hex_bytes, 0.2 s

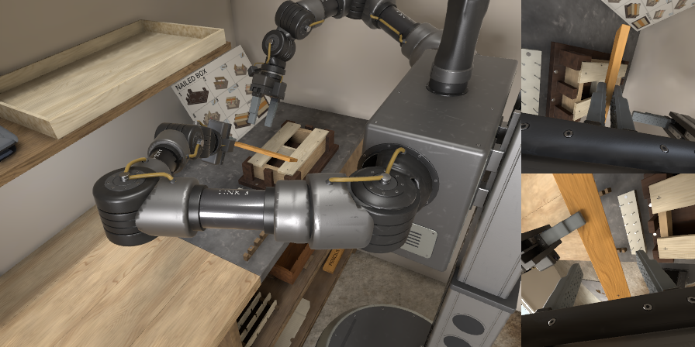R -45 531 911, -31 83 -46, 51 55 66, 73. L -135 577 881, 28 56 78, 30 -82 48, 8. Base. Camera 1589, -5 62 78, 100 9 0

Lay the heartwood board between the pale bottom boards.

8187A27F28317D3762550800800800800800800FFC800800800
